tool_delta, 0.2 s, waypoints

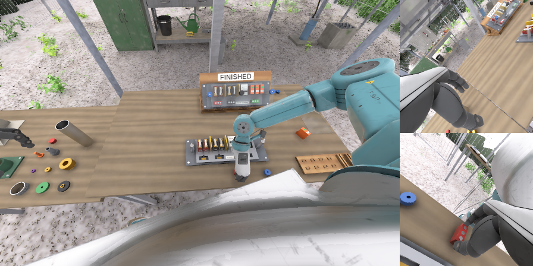R 160 560 165, 0 100 0, -5 0 -100, 21, tips 15 21 124, 16 71 125, 6 44 70. L -487 324 135, 0 100 1, -21 1 -98, 66, tips 15 -6 124, 21 -88 125, 4 -87 125. Base. Head -18 57. Camera 588, 0 84 55, 100 0 0

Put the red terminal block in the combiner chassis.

R500499493500500501484t503535488i504466487m500500497 L500500500500500500501t500500500i500500500m500500500
